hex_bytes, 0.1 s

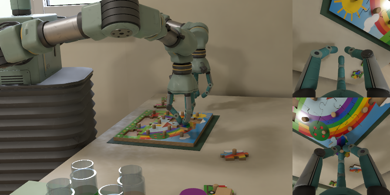R 100 368 1161, 0 100 0, 97 0 -24, 7, tips 0 -10 146, 11 6 146, -10 5 146. L 192 371 1498, -1 100 0, -81 0 -59, 22, tips 0 18 146, 16 -10 146, -16 -9 146. Base. Camera 439, -1 24 97, 100 5 0

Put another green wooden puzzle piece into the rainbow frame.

8067F67F9800800800FFF8008008008008008008008008007F58027FC800800800D938008008008008008008008008007DB80C87C
